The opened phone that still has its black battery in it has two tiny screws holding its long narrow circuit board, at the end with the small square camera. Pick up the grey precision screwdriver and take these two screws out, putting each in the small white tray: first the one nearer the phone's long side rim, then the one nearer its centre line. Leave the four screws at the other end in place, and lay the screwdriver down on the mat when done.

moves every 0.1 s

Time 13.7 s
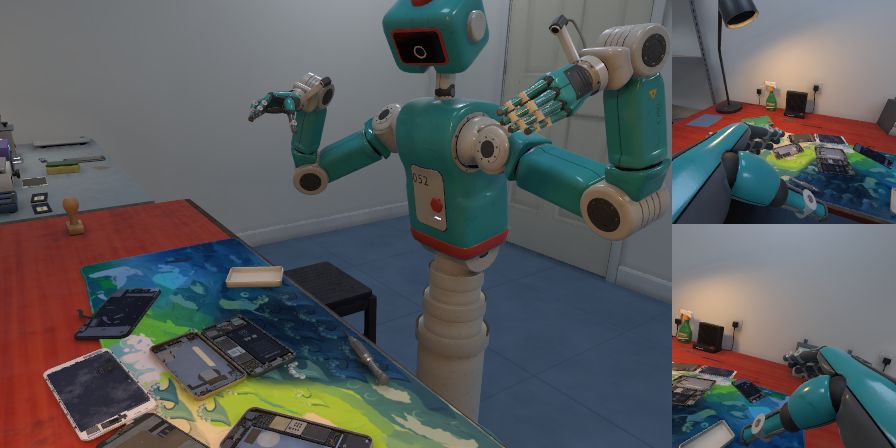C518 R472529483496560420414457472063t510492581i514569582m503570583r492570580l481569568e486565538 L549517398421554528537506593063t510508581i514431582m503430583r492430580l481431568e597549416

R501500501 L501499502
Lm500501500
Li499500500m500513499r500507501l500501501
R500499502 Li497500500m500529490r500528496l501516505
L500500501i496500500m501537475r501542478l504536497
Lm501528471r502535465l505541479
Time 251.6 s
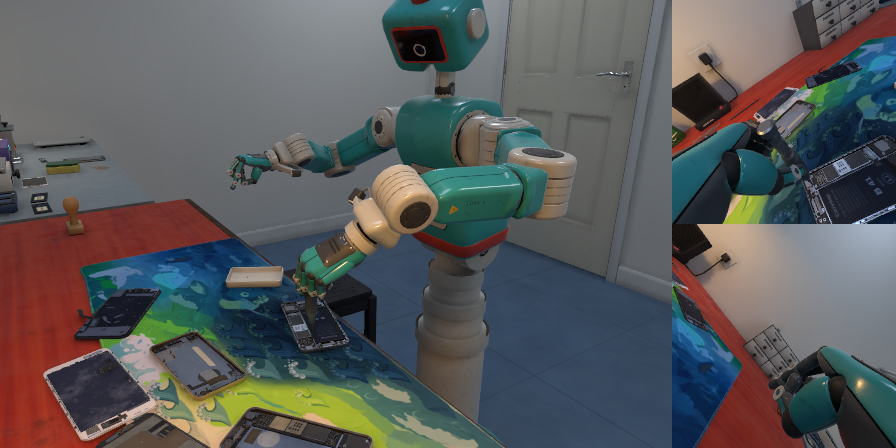C518 R449562496445574462439433458000t514529553i512532582m504529549r494527543l485525540e501562565 L492569392481590540592503538004t510478583i511458583m504471543r494473538l486473534e563540409

L500500502500522501500
L501499503500509501500
L502499502
hold
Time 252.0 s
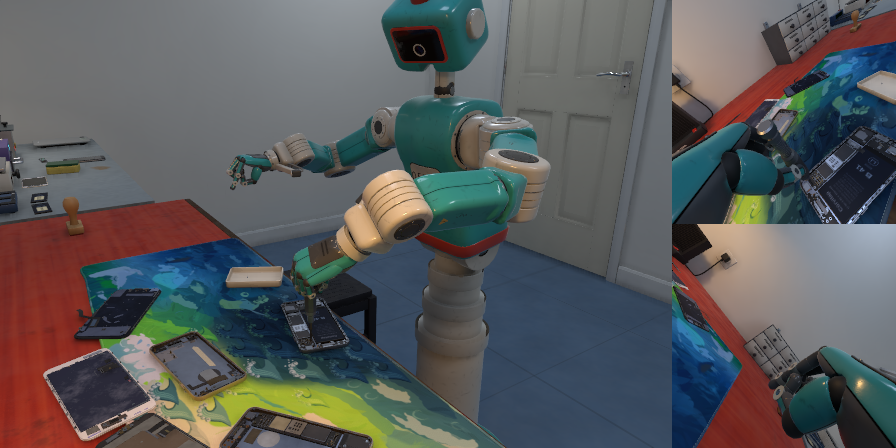C518 R449562496445574462439433458000t514529553i512532582m504529549r494527543l485525540e501562565 L492569393488590543598504519004t510478583i511458583m504471543r494473538l486473534e557541410

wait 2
L503499501
L503500502
hold
L501502501
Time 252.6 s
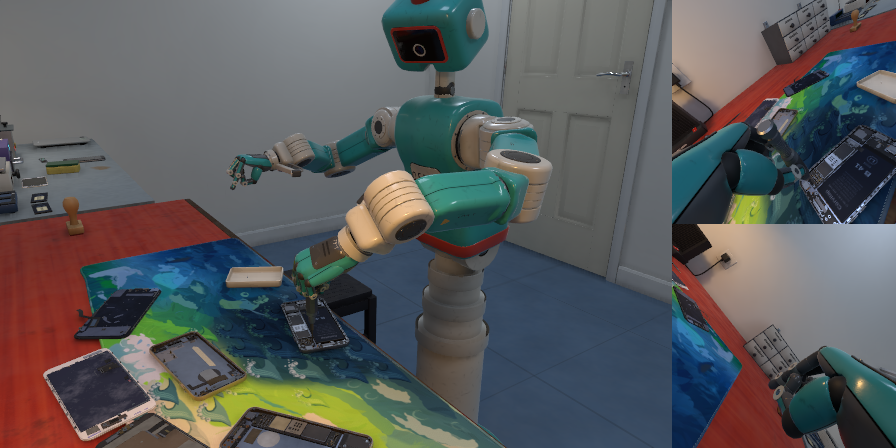C518 R449562496445574462439433458000t514529553i512532582m504529549r494527543l485525540e501562565 L492569393488590543598504519004t510478583i511458583m504471543r494473538l486473534e558541410

L501503501
hold
hold
hold
hold
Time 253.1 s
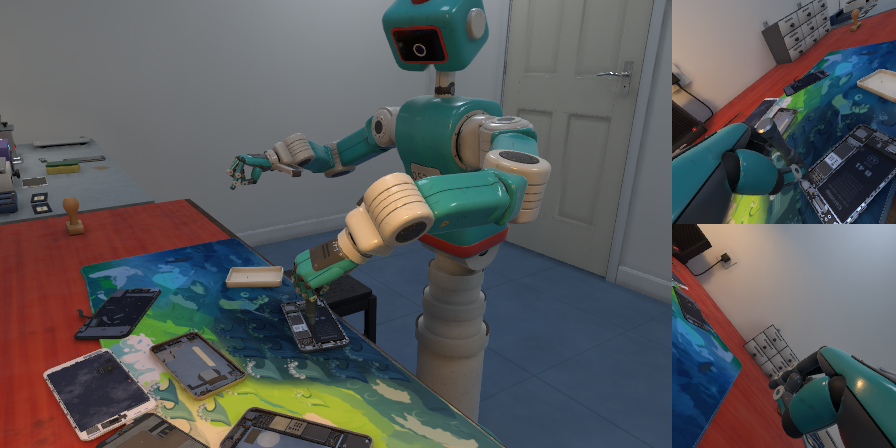C518 R449562496445574462439433458000t514529553i512532582m504529549r494527543l485525540e501562565 L492570393488590543598504519004t511478583i511458583m504471543r494473538l486473534e557541410

hold
L502501501499493500500
L503501501499485500500
L503501502500481500500
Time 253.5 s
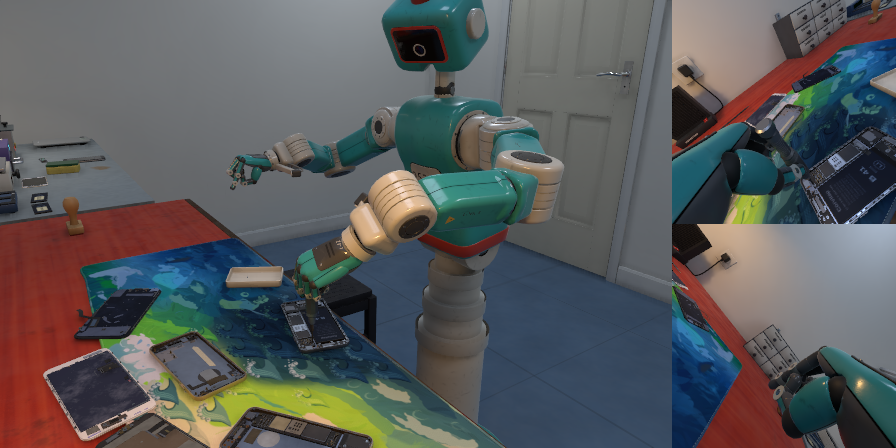C518 R449562496445574462439433458000t514529553i512532582m504529549r494527543l485525540e501562565 L492570392483590540595504532004t511478583i511458583m504471543r494473538l486473534e561541409

L502501502500481500500
L502501502500481500500e513495498
L502501502500481500500
L502501502500481500500
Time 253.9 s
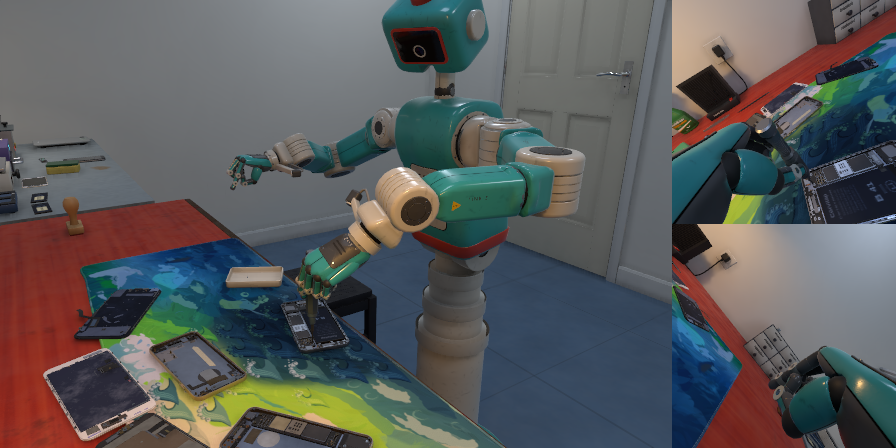C518 R449563496445574462439433458000t514529553i512532582m504529549r494527543l485525540e501562565 L493570393474590535584503554004t511478583i511458583m504471543r494473538l486473534e568539408

L502501502500481501500
L502501502500481501500
L502501502501481500500
L501501502501481500500e498495500
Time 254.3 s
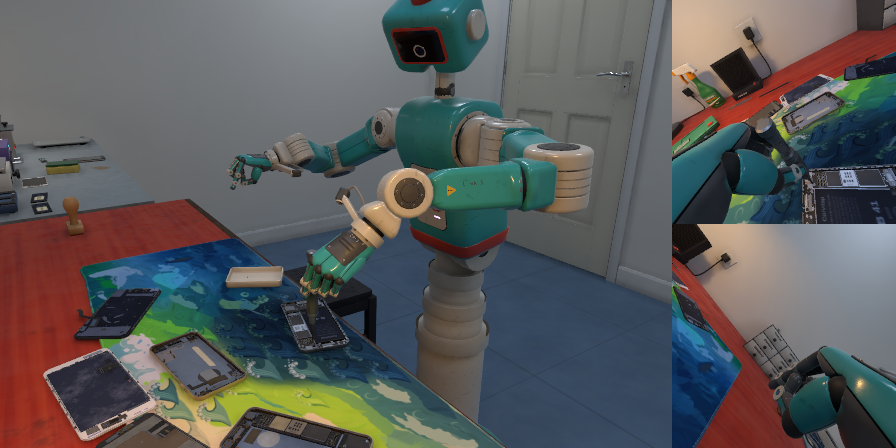C518 R449562496445574462439433458000t514529553i512532582m504529549r494527543l485525540e501562565 L493570393464590526564503577004t511478583i511458583m504471543r494473538l486473534e570538408

L501501502500481500500
L501501502500481500500
L501501503500481500500
L501501502500481500500
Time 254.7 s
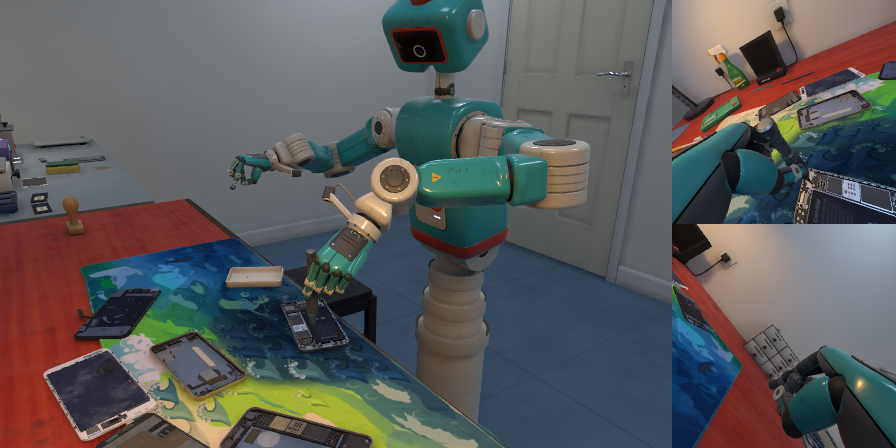C518 R449562496445574462439433458000t514529553i512532582m504529549r494527543l485525540e501562565 L493570393458590515541503591004t511478583i511458583m504471543r494473538l486473534e569537408

L501501502500481500500
L501501502500481500500
L501500502499481501500
L501500502499481501500
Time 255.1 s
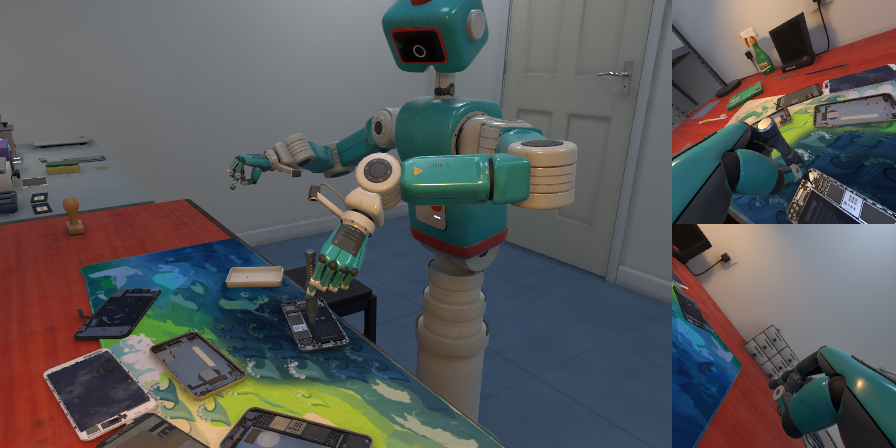C518 R449562496445574462439433458000t514529553i512532582m504529549r494527543l485525540e501562565 L493570393455589503515504599004t511478583i511458583m504471543r494473538l486473534e566537409

L501501502500481500500
L501501502500481500500
L501501502500481500500e481496504
L501501502500481500500
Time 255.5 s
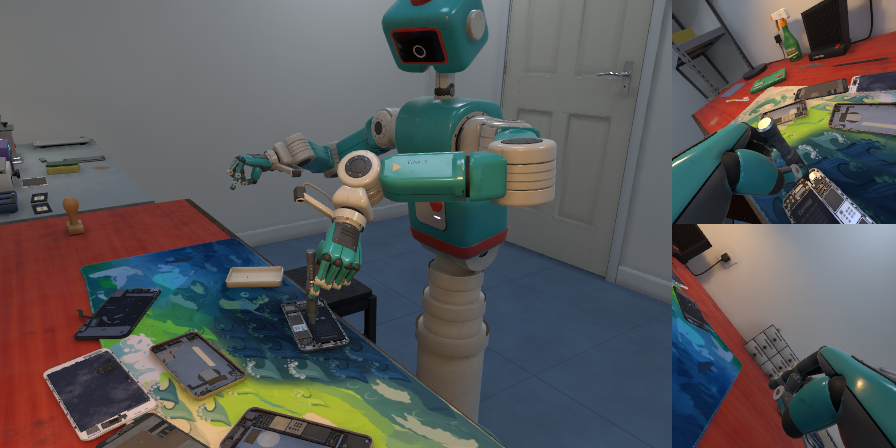C518 R449562496445574462439433458000t514529553i512532582m504529549r494527543l485525540e501562565 L493570394456589491488504599004t511478583i511458583m504471543r494473538l486473534e560536410

L501500501500481500500
L501501501500481500500t500488496
L500501501500481500500
L500501502500481500500
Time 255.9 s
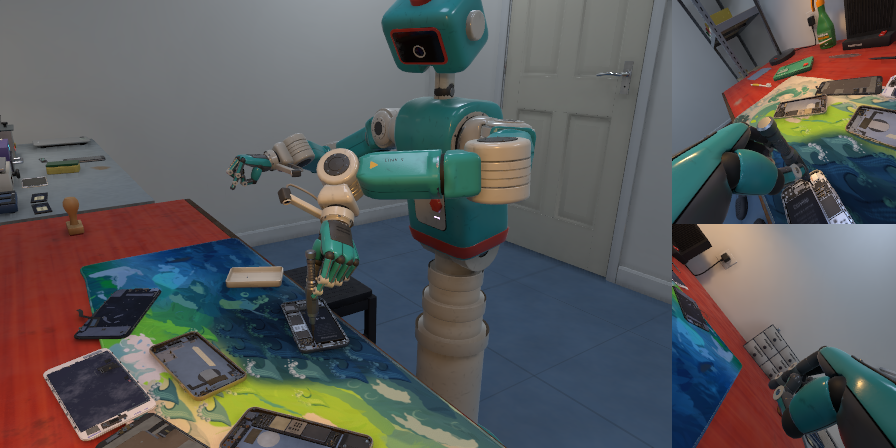C518 R449562496445574462439433458000t514529553i512532582m504529549r494527543l485525540e501562565 L492570394459589481464504593003t511478583i511458583m504471543r494473538l486473534e553536412

L501501502500481500500
L501501501500481500500
L501501501500481500500
L501501501500481500500
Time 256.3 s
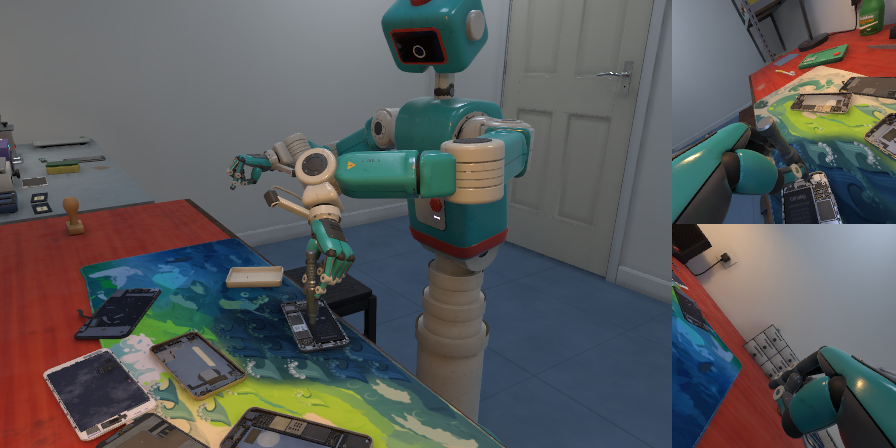C518 R448562497445574462439433458000t514529553i512532582m504529549r494527543l485525540e501562565 L492570394467589469438504578003t511478583i511458583m504471543r494473538l486473534e546537415

L500501501500481500500
L500501501500481500500
L501501501500482500500
L501501501500488500500
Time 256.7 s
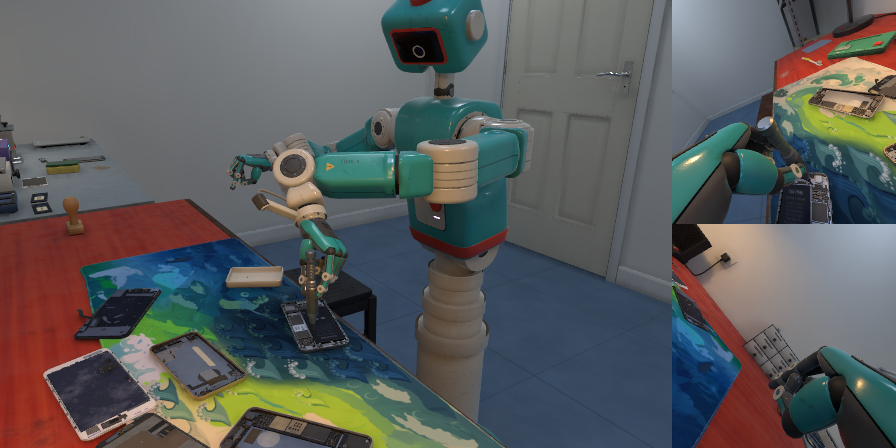C518 R448562497445574462439433458000t514529553i512532582m504529549r494527543l485525540e501562565 L492570394476589462420504560003t511478583i511458583m504471543r494473538l486473534e538538420

hold
hold
Lt499489496
hold
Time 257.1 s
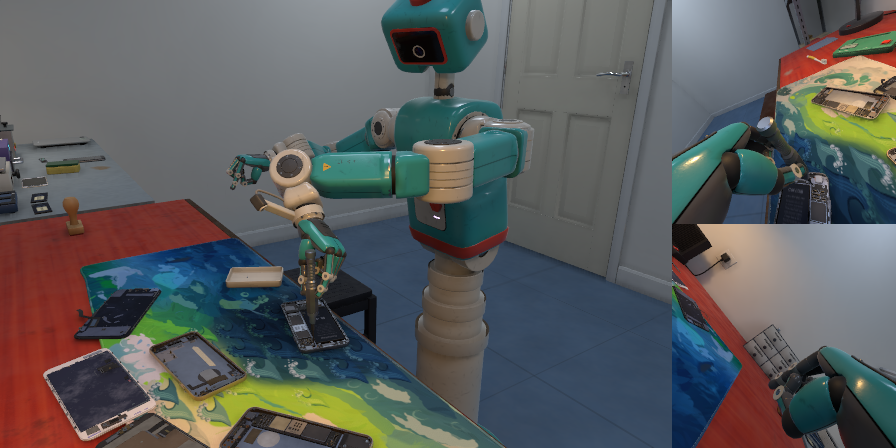C518 R449562497445574462439433458000t514529553i512532582m504529549r494527543l485525540e501562565 L492570394477589461419504558003t511478583i511458583m504471543r494473538l486473534e537538421

L502501500
hold
hold
L502498500
L502496500500503501500
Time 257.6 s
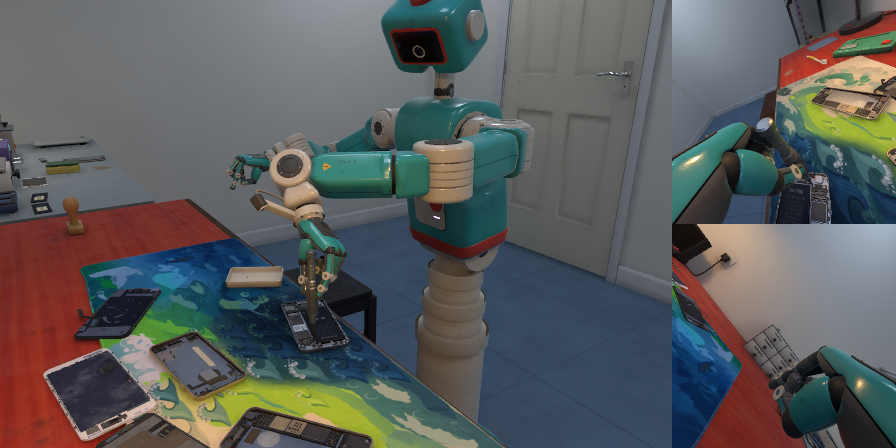C518 R448563497445574462439433458000t514529553i512532582m504529549r494527543l485525540e501562565 L492570394477589462419504558003t510478582i511458583m504471543r494473538l486473534e537538421

L503497499500514501500
L504497499500527500500e523494484
L504498499500534500500e530494482
L504499499501535500500e531497484
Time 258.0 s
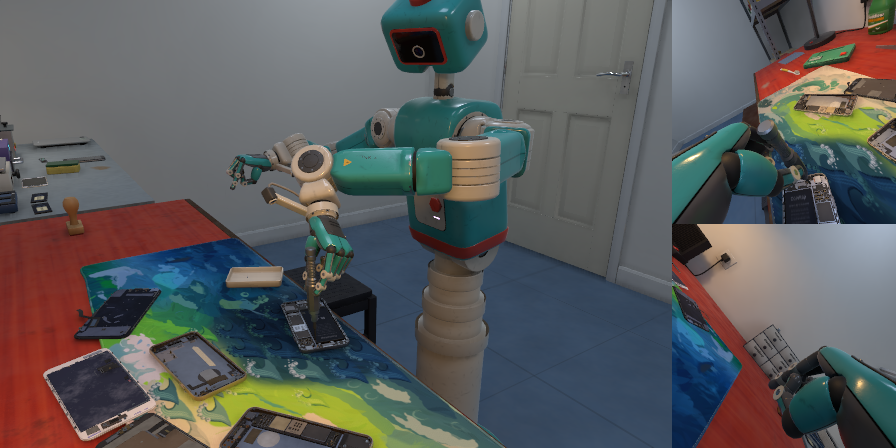C518 R448562496445574462439433458000t514529553i512532582m504529549r494527543l485525540e501562565 L492569394467589469437504577003t509477582i511458583m504471543r494473538l486473534e546536415

L503499499501535500500t503489497e529500487
L502498499500536500500
L502499498500536500500
L502499498500535500500
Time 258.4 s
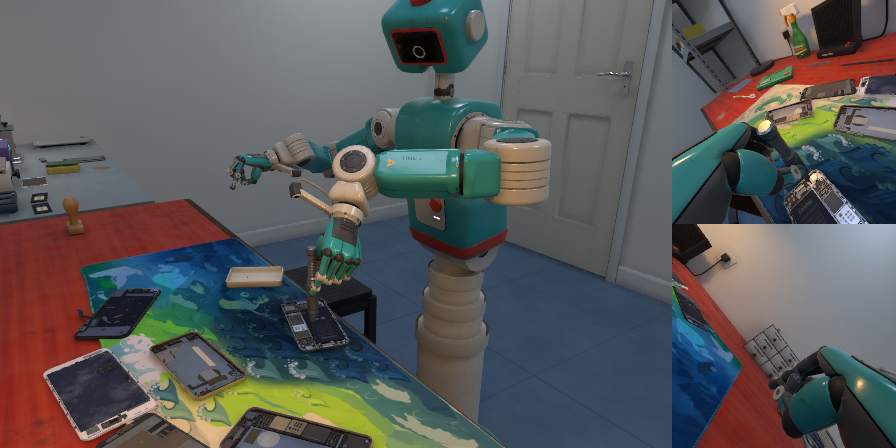C518 R449562496445574462439433458000t514529553i512532582m504529549r494527543l485525540e501562565 L493569394456589493490503599004t510478583i511458583m504471543r494473538l486473534e560536410

L502500498500535500500
L501500498500535500500e520498497
L501500498500535500500
L501499499500535500500
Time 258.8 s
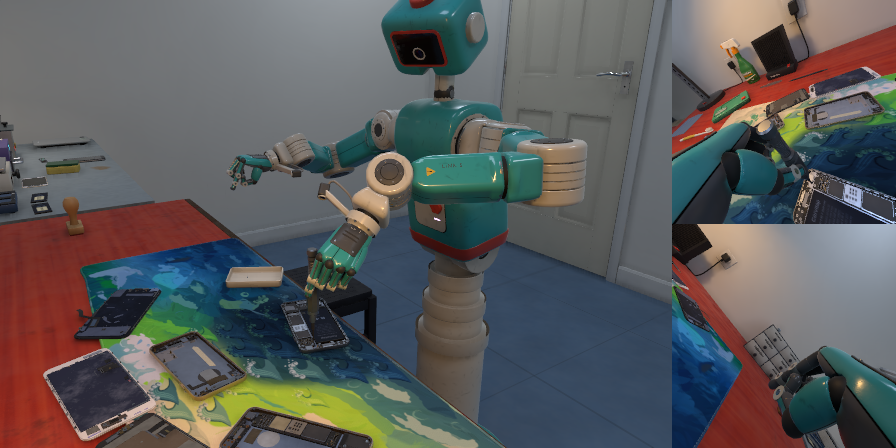C518 R449563496445574462439433458000t514529553i512532582m504529549r494527543l485525540e500563565 L493569393458590515540503592003t510478583i511458583m504471543r494473538l486473534e569536408

L500499499500535500500
L500499499500535500500
L499499498499536500500
L499500499499536500500
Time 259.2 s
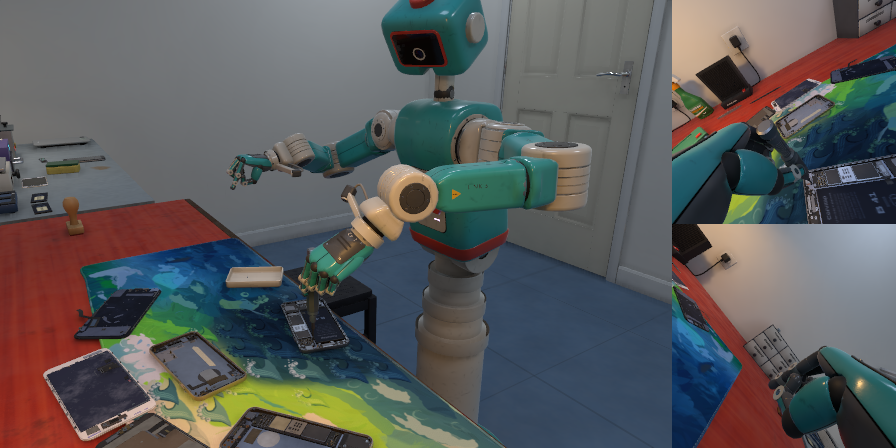C518 R449562496445574462439433458000t514529553i512532582m504529549r494527543l485525540e500563565 L493569392471590534580503561004t510478583i511458583m504471543r494473538l486473534e569538408

L499500500500536500500
L499500501500534500500
L500499503500522501500
L501499503500509501500
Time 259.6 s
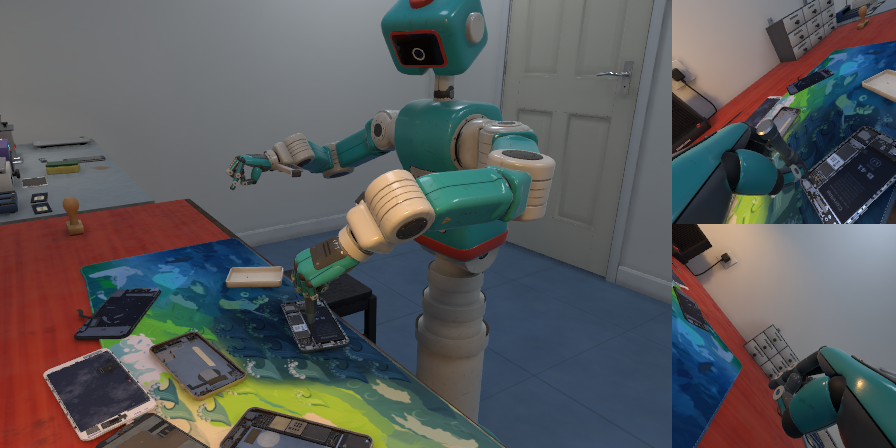C518 R448563496445574462439433458000t514529553i512532582m504529549r494527543l485525540e500563565 L492569392488589543598503521003t510478583i511458583m504471543r494473538l486473534e558541410

hold
hold
hold
L502500501
L503500502
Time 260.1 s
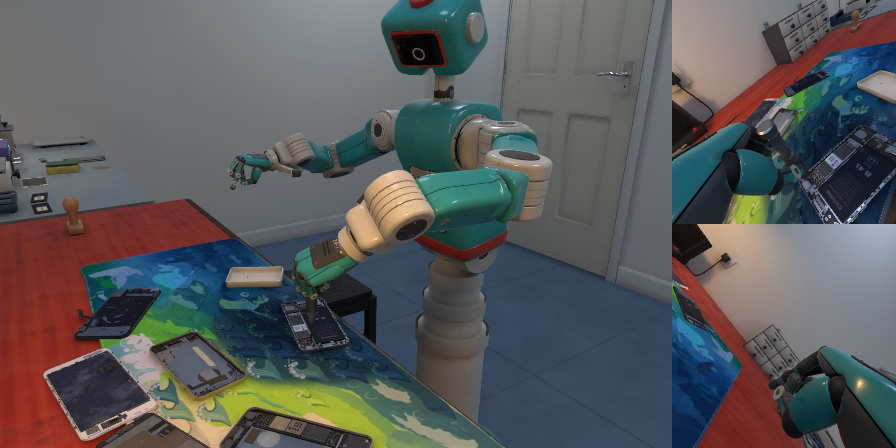C518 R449562496445574462439433458000t514529553i512532582m504529549r494527543l485525540e500563565 L492569392488589543598504519003t510478583i511458583m504471543r494473538l486473534e558541410

hold
L502500502
L501502501
L501503501
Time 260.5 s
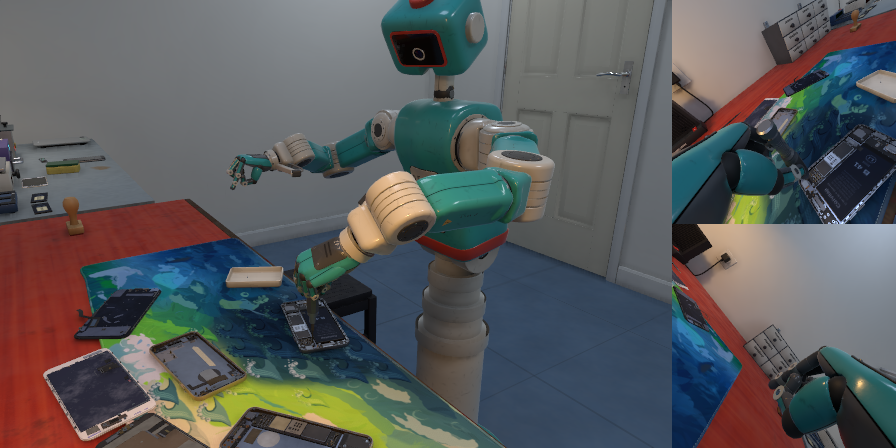C518 R449562496445574462439433458000t514529553i512532582m504529549r494527543l485525540e500563565 L493570393488589543598504519003t510478583i511458583m504471543r494473538l486473534e558541410

Lt503488496
hold
hold
Lt500489496
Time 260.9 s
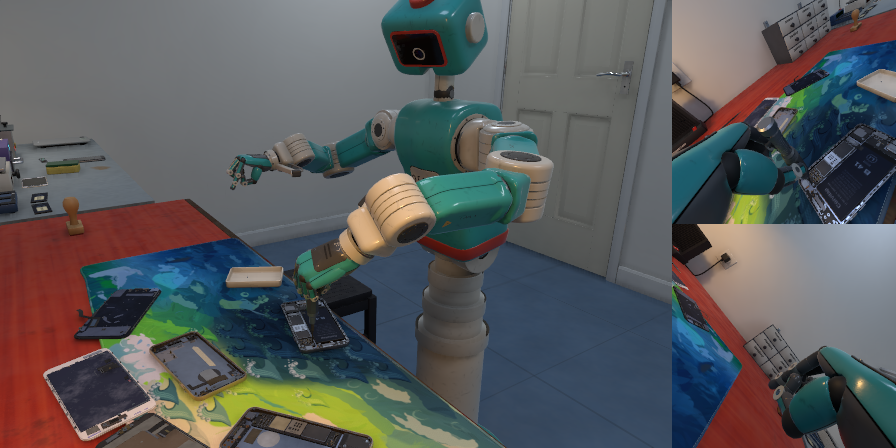C518 R449562496445574462439433458000t514529553i512532582m504529549r494527543l485525540e500563565 L493570393488589543598504520003t512477583i511458583m504471543r494473538l486473534e558541410

hold
hold
L502501501499492500500
L502501502499485500500
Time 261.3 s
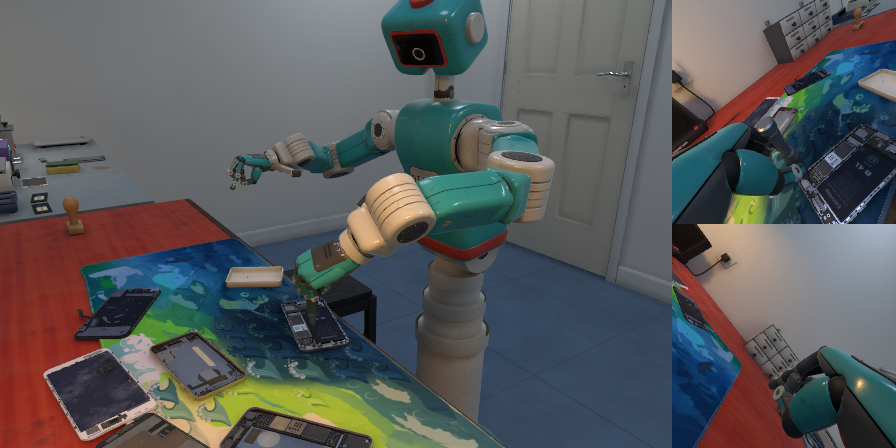C518 R448562496445574462439433458000t514529553i512532582m504529549r494527543l485525540e500563565 L492570393486590542597504524003t512477583i511458583m504471543r494473538l486473534e560541409

L503501502500482500500
L502501502501481500500
L502501502500481500500e512492499
L502501502500481500500
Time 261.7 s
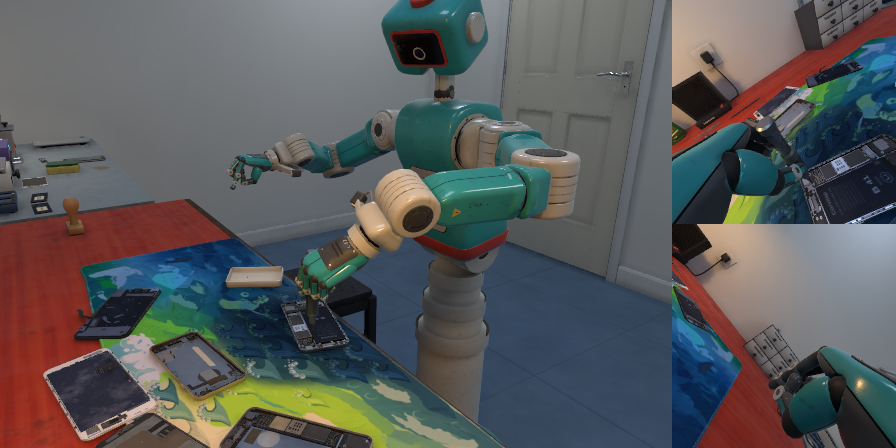C518 R449562496445574462439433458000t514529553i512532582m504529549r494527543l485525540e500563565 L493570393476590537587504548003t512477582i511458583m504471543r494473538l486473534e567539408

L502501502500481500500
L502501502501481500500
L502500502501481500500
L501501502500481500500t499489497
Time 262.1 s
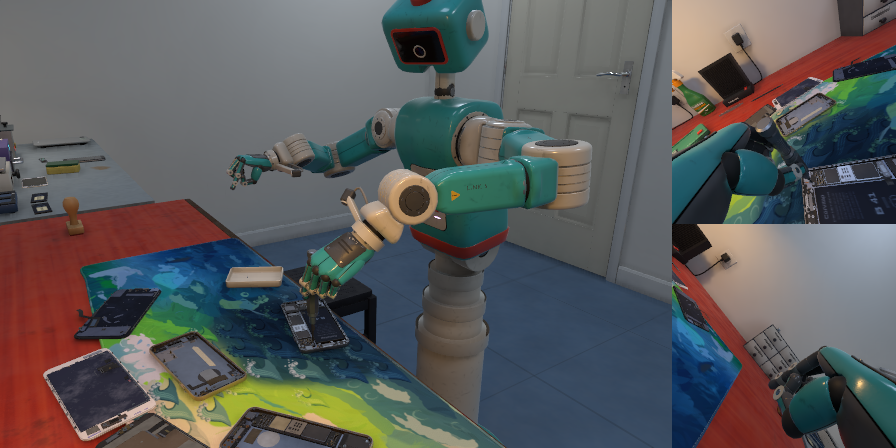C518 R449562496445574462439433458000t514529553i512532582m504529549r494527543l485525540e501563565 L493570393467589530571503570003t512477582i511458583m504471543r494473538l486473534e570537408

L501501503500481500500
L501501503500481500500
L501501502500481500500
L501500501500481500500
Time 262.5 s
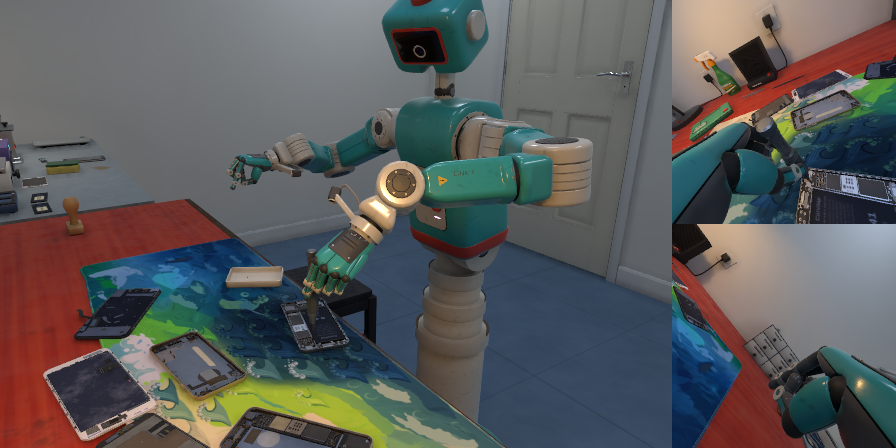C518 R449562496445574462439433458000t514529553i512532582m504529549r494527543l485525540e501562565 L493570393460589520550503587003t511478583i511458583m504471543r494473538l486473534e570536408

L501501501500481500500
L501501502500481500500
L501501502500481500500
L501500502500481501500e488497501
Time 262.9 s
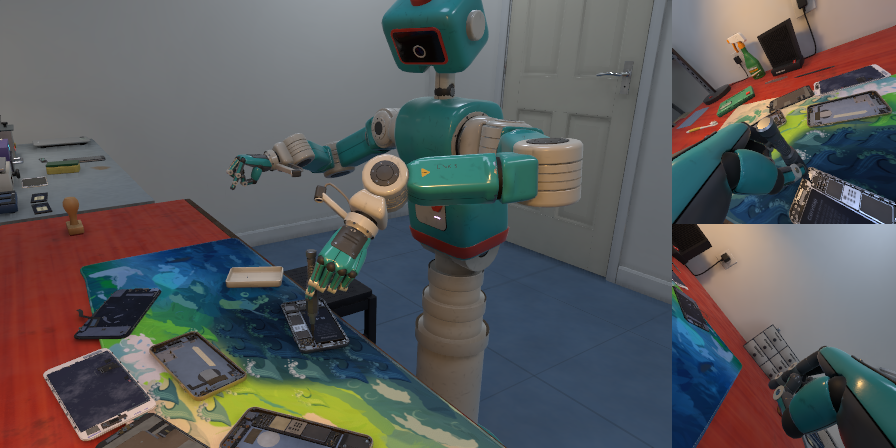C518 R449562496445574462439433458000t514529553i512532582m504529549r494527543l485525540e501562565 L493570393456589508524503597003t511478583i511458583m504471543r494473538l486473534e567536408

L501500502500481501500
L501500502500481500500
L501500502500481500500
L501500502500481500500
